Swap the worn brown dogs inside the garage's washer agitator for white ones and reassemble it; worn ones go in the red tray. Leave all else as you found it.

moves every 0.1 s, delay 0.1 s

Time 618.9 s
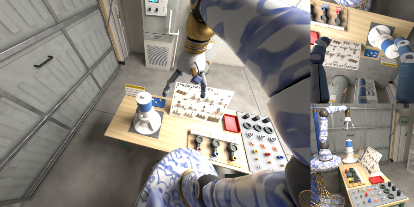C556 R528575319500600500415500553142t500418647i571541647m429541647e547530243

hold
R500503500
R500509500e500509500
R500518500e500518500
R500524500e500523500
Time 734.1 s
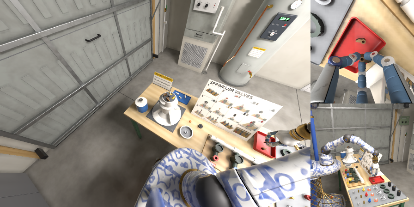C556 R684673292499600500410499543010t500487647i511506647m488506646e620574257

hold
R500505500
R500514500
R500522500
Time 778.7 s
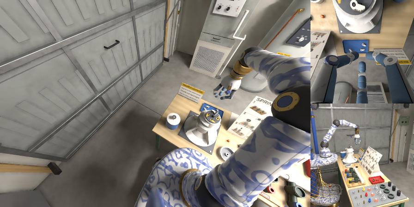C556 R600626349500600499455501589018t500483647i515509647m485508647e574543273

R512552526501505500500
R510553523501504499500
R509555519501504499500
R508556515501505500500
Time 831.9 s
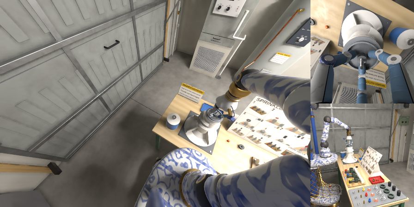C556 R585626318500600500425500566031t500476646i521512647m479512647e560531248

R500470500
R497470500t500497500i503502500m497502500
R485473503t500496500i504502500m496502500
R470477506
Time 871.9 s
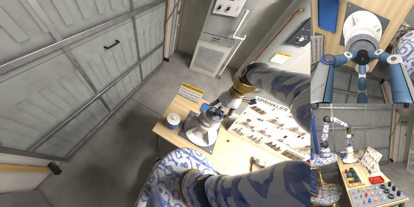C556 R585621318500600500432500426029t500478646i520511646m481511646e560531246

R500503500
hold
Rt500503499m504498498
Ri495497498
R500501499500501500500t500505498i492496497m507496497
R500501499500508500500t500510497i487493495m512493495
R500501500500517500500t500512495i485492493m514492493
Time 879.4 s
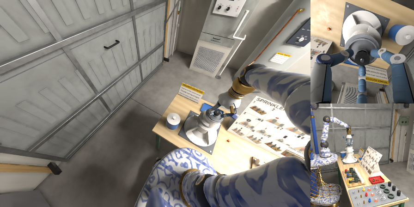C556 R585623318500600500423500564043t500470647i525515646m475515646e558531248

R500499499500446500500
R500499500500446500500
R500500500500445500500t500503500i499499500m502499500
R500500500500446500500t500508500i494496500m506496500
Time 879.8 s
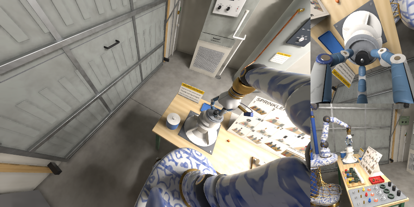C556 R585622318500600500400500491043t500470647i525515646m475515646e558531248

R500500500501449500500t500512500i491495500m510495500
R500499500501465500500t500512500i491495500m510494500
R500500500500482500500t500501500i496498500m503498500
R500500499500493500500t500504497i496497497m506498497
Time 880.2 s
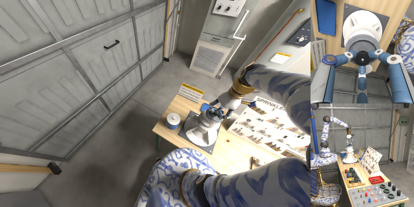C556 R585622318500600500429500429028t500479648i520512647m480511648e558531248

R500500499500501500500t500509495i490493494m512494493
R500500500500522500500t500513493i486491492m516493491
R500500500500542500500
R500499499500553500500m514493493
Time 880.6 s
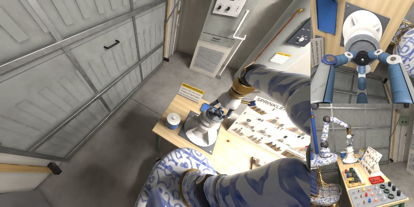C556 R585623318500600500424500435027t500479646i519511646m481510646e558531247

R500499499500556500500t500511495
R500499499500557500500
R500499499500557500500
R500499499500556500500
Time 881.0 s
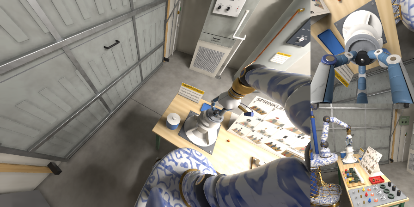C556 R585623318500600500402500518027t500479646i519510646m482510646e558531247

R500499500500556500500
R500499500500556500500
R500499500500556501500
R499499500500556500500
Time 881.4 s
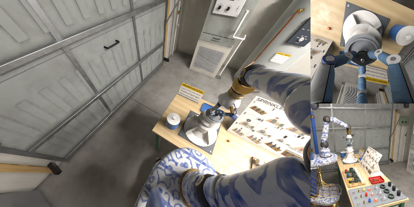C556 R585623318500600500436500577027t500479646i519510646m482510646e558531248

R499500500500556500500
R499500500500555500500
R500499500500556500500
R500499500500557500500
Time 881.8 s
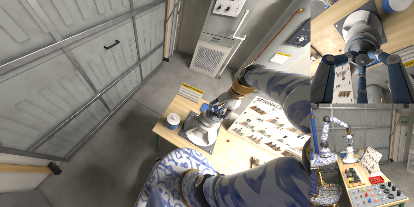C556 R585623318500600500520500598027t500479646i519510646m482510646e557531248

R500500500500556500500
R500500501500556500500
R500499501500556500500
R500499501500556500500
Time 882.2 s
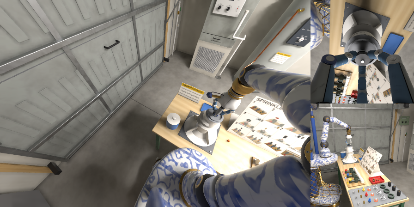C556 R585623318500600500584500554027t500479646i519510646m482510646e557531248

R500500501500557500500
R500500500501556500500
R500499500501556500500
R501499501500556500500
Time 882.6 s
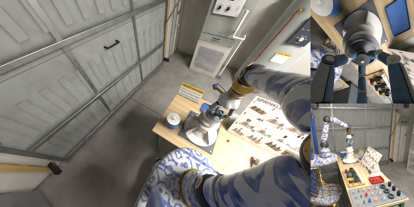C556 R585623318500600500597500476027t500479646i519510646m482510646e557531248

R501500501499556500500
R501500500500556500500
R501500500500556499500
R501500500500556499500
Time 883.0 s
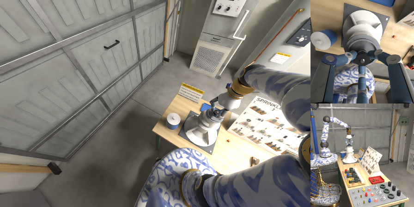C556 R585623318499600500551501414027t500479646i519510646m482510646e557531248

R501500500500553500500
R501499500500534500500
R501499500500513500500
hold
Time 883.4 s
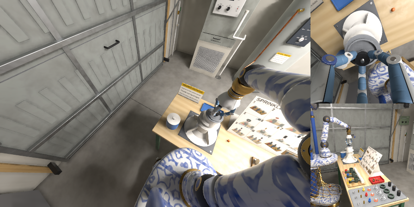C556 R585623318500600500493500400027t500479646i519511646m481510646e556531249

R501500499500500500500
Rt500508497i490494495m511495495
Rt500503499i496498499m504498499
R501499500500498500500t500499500i501500500m499500500
R501499500500493500500t500499500i501501500m499501500
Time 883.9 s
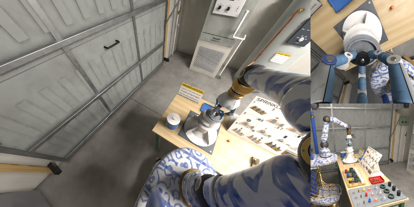C556 R585623318500600500493500400028t500478646i520511646m480510646e556531249

R501500500500485500500t500498500i502501500m499501500
R500500500500469500500t500498500i502501500m499501500
R500500499500455500500t500495500i505502500m496503500
R500499499500447500500t500495500i504503500m496504500
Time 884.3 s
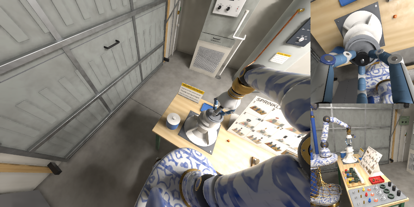C556 R585623318500600500532500405034t500475646i522512646m478512646e556531248

R500499500500445500500t500496500
R500500500500445500500
R500500500500446500500t500499500i501501500
R500500500500446500500t500499500
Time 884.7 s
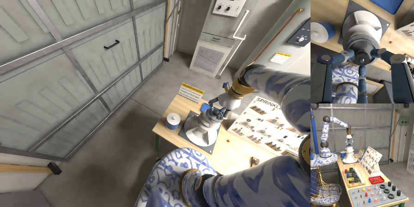C556 R585623318500600500589500455042t500471646i525515646m474515646e556531248

R500500500500445500500
R500500500500446500500
R500500500500446500500
R500500500500445500500
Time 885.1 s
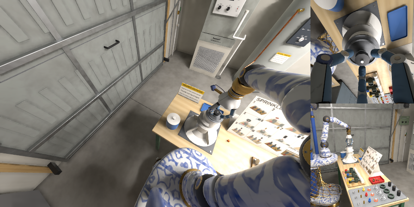C556 R585623318500600500598500521043t500470646i526515646m474515647e557531248

R500500500500446500500
R500499500500446500500
R500499500499446500500
R500500500499446500500
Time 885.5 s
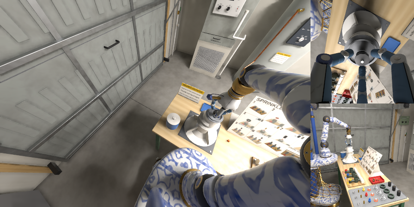C556 R585623318500600500546500589043t500470646i526515646m474515647e557531248

R500500500500446500500
R500500500500446500500
R500500500500445500500
R500500500500445500500
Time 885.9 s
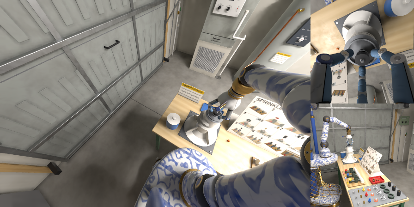C556 R585623318500600500471500596043t500470646i526515646m474515647e557531248

R500500500500446500500
R500499500500446500500
R500500500500446500500
R500500500500446500500
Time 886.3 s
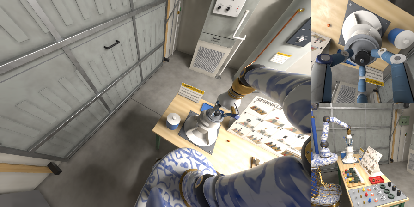C556 R585623318500600500417500556043t500470646i526515646m474515647e557531248

R500500500500446500500
R500499500500445500500
R500499500500446500500t500502500i499499500m502499500
R500500500500446500500t500508500i494496500m507496500
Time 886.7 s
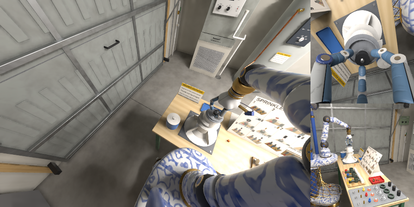C556 R585623318500600500404500472043t500470646i526515646m474515646e558531248

R500500500500449500500t500512500i491494500m510494500
R500500500500464500500t500512500i491495500m510494500
R500499499501482500500t500500499i500500499m501500500
R500500499501493500500t500503497i495497497m506497496
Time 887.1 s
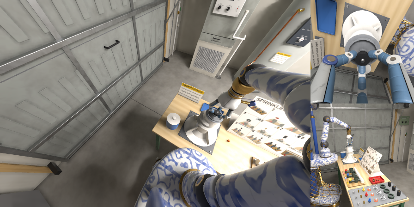C556 R585623318500600500431500428029t500478648i520512647m480511648e558531248

R500500499500501500500t500508494i490493493m513494492
R500500500499522500500t500510496
R500499500500543500500t500507497i493495496m510497495
R500499499500554500500t500508497i491495496m511495495
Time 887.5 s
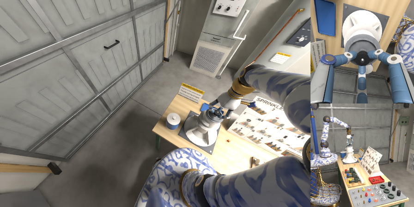C556 R585623318500600500419500441027t500478645i520510645m482510646e558531248

R500499499500556500500t500509496i488494495m512494494
R500499499500556500500t500510496i487494494m513493493
R500499499500556500500
R500499499500556500500
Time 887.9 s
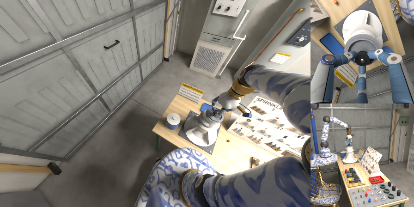C556 R585623318500600500404500527027t500479645i519511645m482510646e557531248

R500499499500557500500i487493494
R500499500500556500500
R499499500500556501500
R499499500500556501500
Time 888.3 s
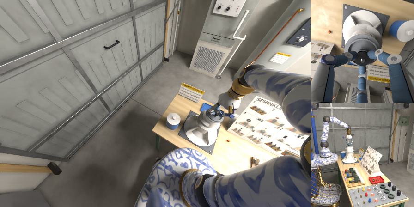C556 R585623318500600500444500583027t500479645i519510645m482510645e557531248

R499499500500556500500
R500499500500555500500
R500499500500556500500
R500499500500556500500
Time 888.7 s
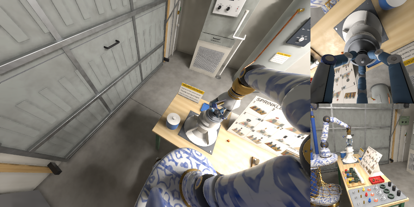C556 R585623318500600500531500595027t500479645i519510645m482510645e557531248

R500499500500556500500
R500499501500556500500
R500499501500556500500
R500499501500556500500
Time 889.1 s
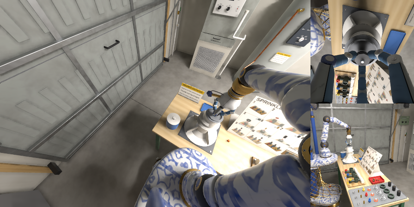C556 R585623318499600500589501545027t500478646i519510645m482510645e557531249

R500499501500557499500
R500499501500556499500
R500499500500556500500
R501499500500556500500
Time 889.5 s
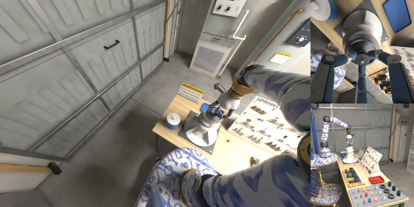C556 R585623318500600500597500476027t500479646i519510645m481510645e556531249

R501499501500556500500
R501499500500556499500
R501499500500557499500
R501500500500556500500
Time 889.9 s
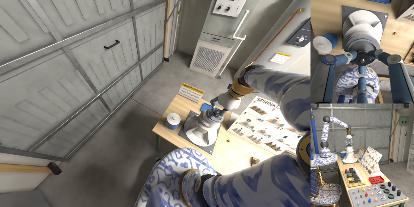C556 R585623318500600500541500409027t500479646i519510645m481510645e556531249

R501500500500553500500
R501499500500534500500
R501499500500513500500
hold
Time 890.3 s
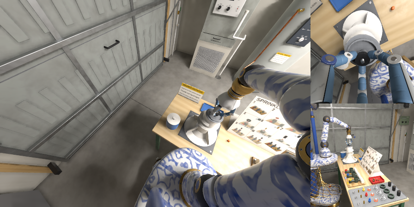C556 R585623318499600500493500400027t500479646i519511645m481510645e556531249

hold
Rt500508497i491495496m510495495
R501499500500498500500t500503499i497498499m504498499
R501499500500493500500t500499500i501500500m499500500
R501499499500485500500t500498500i501500500m499501500
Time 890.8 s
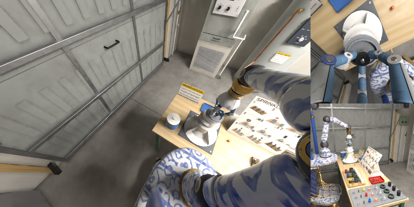C556 R585623318499600500496500400029t500478646i520511645m480510646e556531249

R500499499500469500500t500498500i502500500m499501500
R500500500500454500500t500498500i502501500m499502500
R500500500500447500500t500497500i504502500m498502499
R500500500500446500500t500497500
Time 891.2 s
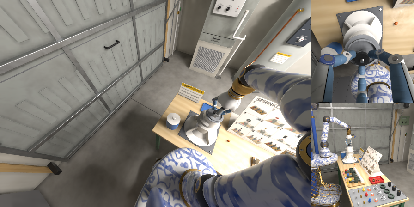C556 R585623318500600500551500414034t500475646i522512645m478512646e556531249

R500500500500446500500t500496500m497502500
R500500500500446500500i502501501
R500500500500446500500t500497501i502501501m498502501
R500499500500446500500
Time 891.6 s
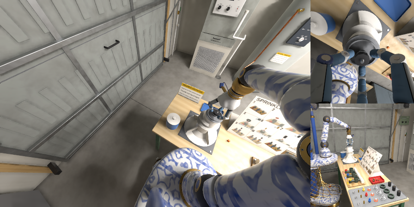C556 R585623318500600500593500464040t500471646i525514646m476513646e556531249

R500499500500445500500
R500500500500445500500i501501500
R500500500500446500500
R500500500500446500500
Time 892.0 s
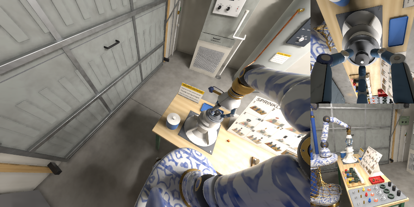C556 R585623318500600500587500549043t500470647i526515646m475514646e556531249

R501500500500446500500
R500500500500446500500
R500500500500445500500
R500500500500445500500
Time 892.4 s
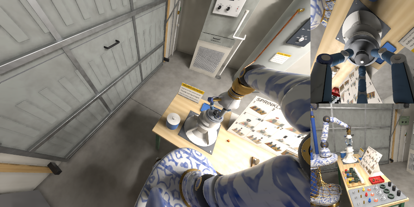C556 R585623318500600500528500596043t500470647i526515646m475514646e556531248

R500500500500445500500
R500499500500446500500
R500499500500446500500
R500500500500446500500
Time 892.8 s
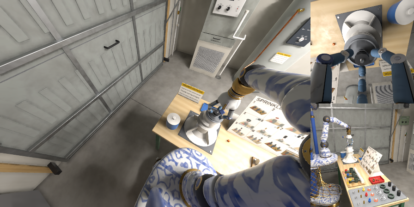C556 R585623318500600501462499592043t500470647i526515646m475514646e557531248

R500500500500446500500
R500500499500445500500
R500500499500445499500
R500500500500445499500
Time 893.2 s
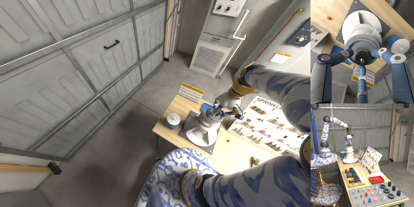C556 R585623318500600500404500529043t500470647i526515646m475514646e557531248

R500499500500446500500
R500499500500446500500t500504499i498499500m502499500
R500500500500446500500t500509499i493496500m507496500
R500500500500449500500t500512500i490495500m510494500
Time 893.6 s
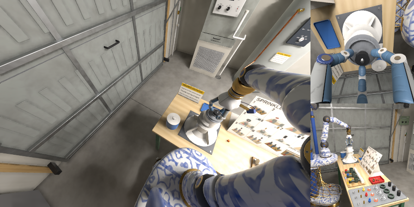C556 R585623318500600500411500454039t500473646i525514646m476514646e557531248

R500500500500465500500t500511500i490495500m510494500
R500500500500483500500t500500499i499500499m501500499
R500500499500494500500t500503497i495496497m507498496
R500500499500501500500t500508494i489493493m514494492
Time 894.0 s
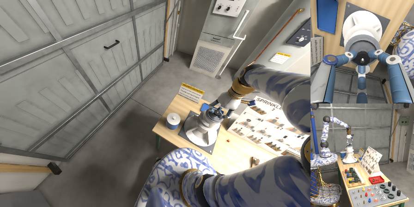C556 R585623318500600500431500427029t500478647i520512647m479511647e557531248

R500500500500521500500t500507497i492494496m511496495
R500499500500542500500t500507497i492495496m511496495
R500499499500554500500t500508497i490494495m512495495
R500499499500556500500t500509496i487494494m513493494
